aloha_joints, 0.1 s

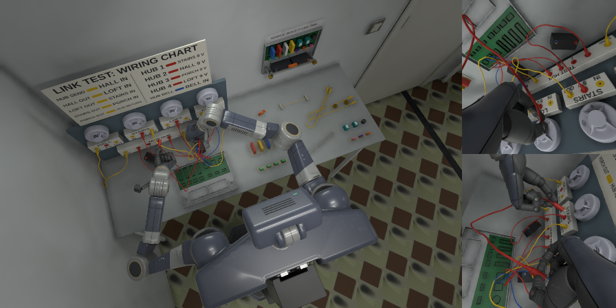R joints -5 87 -65 57 76 -82 -6, 535 124 316, -7 -16 -98, 42 89 -17, 0, tips 18 35 106, 19 55 108, 6 45 63, -10 43 56, -22 41 51. L joints 77 65 -77 113 55 -59 -144, 564 303 325, 100 -4 -1, 2 26 97, 0, tips 15 -39 124, 16 -55 126, 7 -45 64, -10 -42 57, -22 -41 52. Torso joints 690. Base. Camera 7 140 1474, 34 -10 -93, -34 -94 -3
[1.339, 1.130, -1.340, 1.971, 0.961, -1.023, -2.506, 0.00, 0.015, -0.039, 0.124, 0.016, -0.055, 0.126, 0.007, -0.045, 0.064, -0.010, -0.042, 0.057, -0.022, -0.041, 0.052, -0.086, 1.521, -1.128, 0.991, 1.321, -1.436, -0.109, 0.00, 0.018, 0.035, 0.106, 0.019, 0.055, 0.108, 0.006, 0.045, 0.063, -0.010, 0.043, 0.056, -0.022, 0.041, 0.051, 0.690, 0.000, 0.000, 0.000]

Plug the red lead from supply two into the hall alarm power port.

[1.331, 1.132, -1.340, 1.973, 0.952, -1.027, -2.496, 0.00, 0.016, -0.049, 0.121, 0.018, -0.046, 0.122, 0.007, -0.045, 0.064, -0.011, -0.042, 0.056, -0.021, -0.041, 0.052, -0.078, 1.518, -1.125, 0.997, 1.323, -1.437, -0.111, 0.00, 0.019, 0.048, 0.100, 0.022, 0.042, 0.098, 0.006, 0.045, 0.063, -0.010, 0.043, 0.055, -0.021, 0.040, 0.052, 0.690, -0.005, 0.039, -0.001]
